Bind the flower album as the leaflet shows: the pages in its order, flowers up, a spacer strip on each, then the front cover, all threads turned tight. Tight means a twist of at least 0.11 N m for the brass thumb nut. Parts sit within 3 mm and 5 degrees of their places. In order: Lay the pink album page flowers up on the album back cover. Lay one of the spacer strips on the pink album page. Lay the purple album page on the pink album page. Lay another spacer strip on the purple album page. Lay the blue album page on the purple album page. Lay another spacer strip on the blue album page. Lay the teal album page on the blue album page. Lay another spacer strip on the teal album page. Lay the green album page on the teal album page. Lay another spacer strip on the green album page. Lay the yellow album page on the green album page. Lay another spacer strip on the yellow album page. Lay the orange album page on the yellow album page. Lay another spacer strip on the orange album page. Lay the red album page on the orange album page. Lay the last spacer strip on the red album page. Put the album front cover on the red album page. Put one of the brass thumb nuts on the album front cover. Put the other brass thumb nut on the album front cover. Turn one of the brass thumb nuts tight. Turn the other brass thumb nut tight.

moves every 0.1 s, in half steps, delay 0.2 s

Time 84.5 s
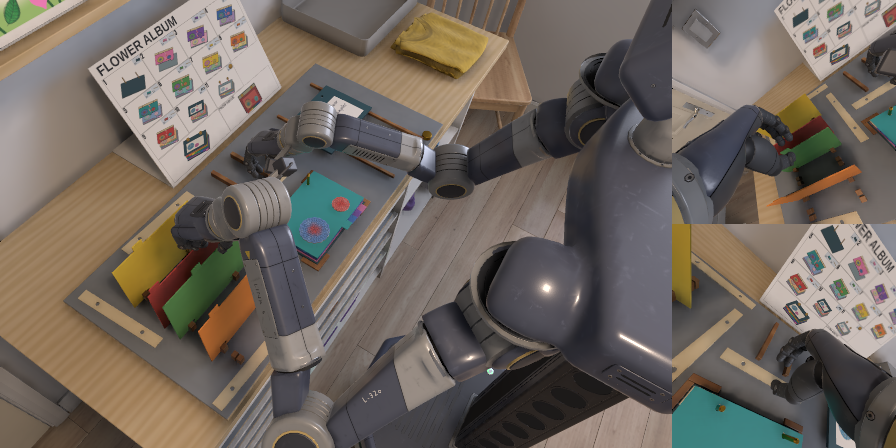C556 R479715425500600500415500553029t516525624i524569626m507569625r490541566l478539559e575691413 L464678358500600500585500447016t515469624i524438626m506438626r490460566l479461560e504671282

L504498502
R504498502 L507498503
hold
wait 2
R503512501
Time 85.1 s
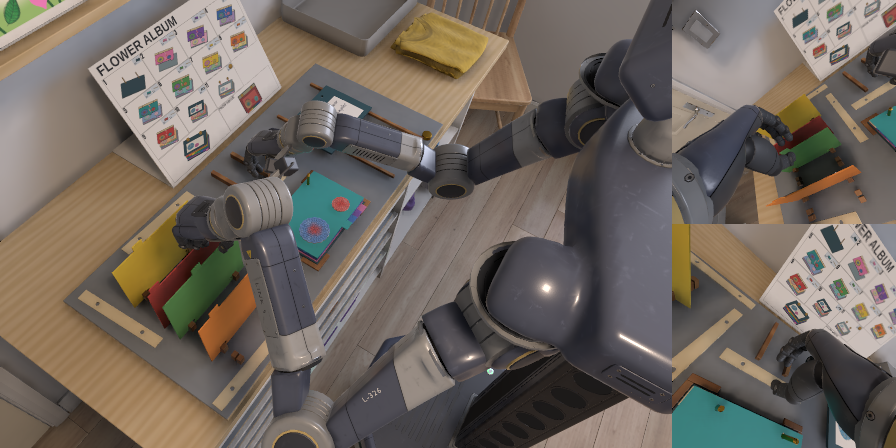C556 R479714425500600500415500553029t516525624i524569626m507569625r490541566l478539559e575691413 L464678359500600500585500447016t515469624i524438626m506438626r490460566l479461560e504671282

R503528501
R504536500
R504536500
R503532501
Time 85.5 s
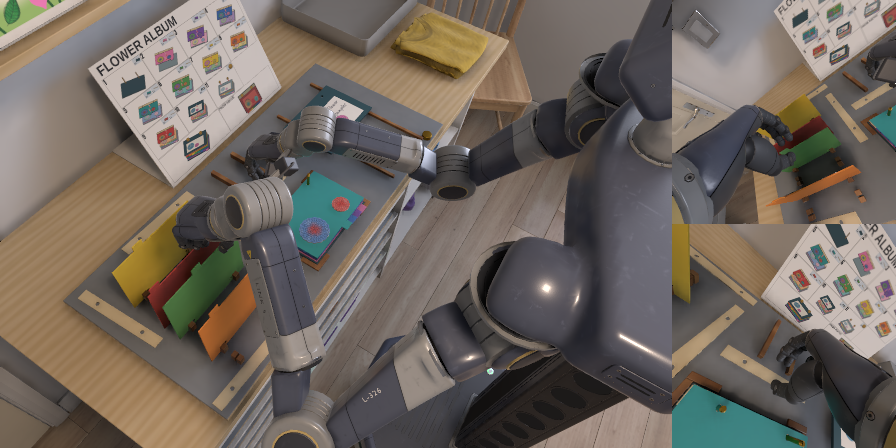C556 R479719425500600500415500553029t516525624i524569626m507569625r490541566l478539559e576692413 L464678359500600500585500447016t515469624i524438626m506438626r490460566l479461560e504671282

R503526501
R503514501
hold
Rt499503500i500495500m500496500
